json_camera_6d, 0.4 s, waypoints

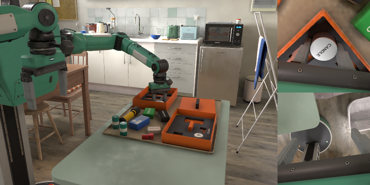R -244 14 664, 0 95 31, -38 29 -88, 110. L 113 61 1344, 1 95 31, -95 10 -29, 50. Base. Camera 510, 0 -95 -31
{"right": {"position": [-0.244, 0.014, 0.664], "rotation": [0.925, 0.118, -0.361, -0.380, 0.288, -0.879], "gripper": 0.110}, "left": {"position": [0.113, 0.061, 1.344], "rotation": [0.304, 0.290, -0.907, -0.953, 0.101, -0.287], "gripper": 0.050}, "base": [0.000, 0.000, 0.000]}

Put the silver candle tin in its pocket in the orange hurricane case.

{"right": {"position": [-0.244, 0.013, 0.664], "rotation": [0.925, 0.117, -0.361, -0.380, 0.289, -0.879], "gripper": 0.110}, "left": {"position": [0.113, 0.061, 1.344], "rotation": [0.309, 0.294, -0.904, -0.951, 0.095, -0.294], "gripper": 0.065}, "base": [0.000, -0.001, -0.001]}
